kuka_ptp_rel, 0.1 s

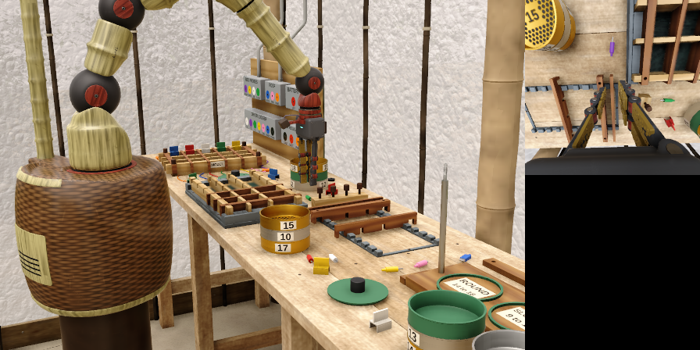R joints 28 22 36 84 1 39 -6, 551 -277 134, 0 1 -100, 38 92 1, 26. Torso joints 306. Base. Camera -814 -1468 605, 68 69 -25, 71 -71 -3

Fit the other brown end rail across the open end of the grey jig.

PTP_REL {A1 0.85, A2 3.19, A3 -1.06, A4 -3.28, A5 -0.01, A6 1.16, A7 -0.84}
